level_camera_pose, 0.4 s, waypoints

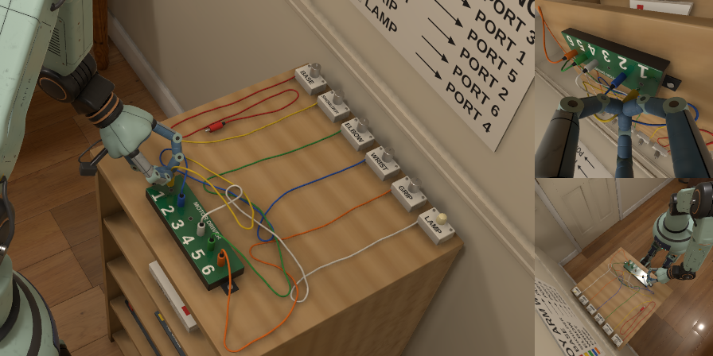R -34 1179 871, 68 69 -23, 0 32 95, 1, tips 0 -9 133, 6 4 130, -8 6 133. Base. Camera 1249, 9 80 60, 99 -11 0
R492795468568569477500532595001t500500500i500500500m500500500 B500500500

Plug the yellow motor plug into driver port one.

R492796468569568476500533594000t500504497i498499499m506494494
